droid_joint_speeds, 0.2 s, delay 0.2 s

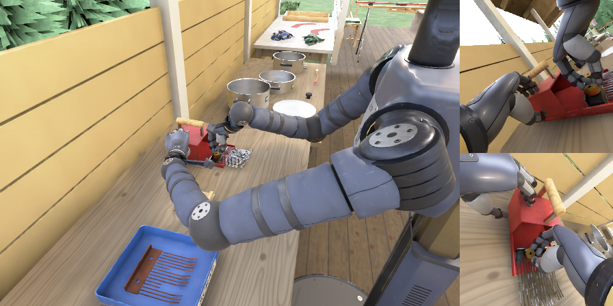R joints 33 15 -41 102 -3 -101 64, 559 -127 40, 3 -1 -100, 89 -46 3, 8, tips 9 34 123, 23 61 125, 6 54 123, -10 43 56, -22 42 51. L joints 58 19 -78 62 -8 19 67, 657 -68 67, 35 -63 -69, -33 61 -72, 48, tips 15 -15 124, 21 -78 125, 4 -78 125, -13 -79 122, -28 -81 110. Torso joints 736. Base. Camera 157 630 628, 35 -74 -57, -91 -42 0

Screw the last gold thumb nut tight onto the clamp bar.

[0.01, -0.01, 0.01, -0.01, -0.01, -0.02, 0.01, 0.92, -0.003, -0.016, 0.005, 0.003, 0.009, 0.004, 0.000, 0.012, 0.006, 0.000, -0.003, 0.010, 0.000, 0.000, 0.000, 0.00, 0.00, 0.00, 0.00, 0.00, 0.00, 0.00, 0.65, 0.000, 0.000, 0.000, 0.000, 0.000, 0.000, 0.000, 0.000, 0.000, 0.000, 0.000, 0.000, 0.000, 0.000, 0.000, 0.000, 0.000, 0.000, 0.00]
